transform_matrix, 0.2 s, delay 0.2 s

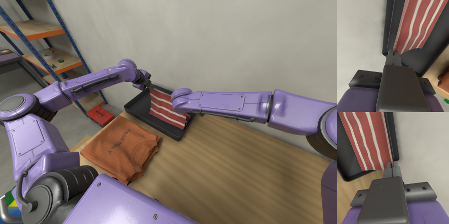R 565 117 1040, 74 12 -67, 68 -13 72, 6. L 604 335 1049, 63 -12 -77, -76 14 -64, 2. Base. Head 22 48. Camera 123 30 1444, 62 25 -74, 38 -93 0
right matrix: -0.004 0.677 0.736 0.565 0.984 -0.128 0.123 0.117 0.177 0.725 -0.666 1.040; gripper: 0.006
left matrix: -0.182 -0.756 0.629 0.604 -0.983 0.139 -0.118 0.335 0.002 -0.640 -0.768 1.049; gripper: 0.002
base: 0.000 0.000 0.000
head: 0.385 0.838

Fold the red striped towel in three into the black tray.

right matrix: -0.007 0.663 0.749 0.598 0.983 -0.131 0.126 0.110 0.181 0.737 -0.651 1.013; gripper: 0.005
left matrix: -0.181 -0.754 0.631 0.636 -0.983 0.138 -0.118 0.329 0.002 -0.642 -0.767 1.023; gripper: 0.000
head: 0.383 0.837
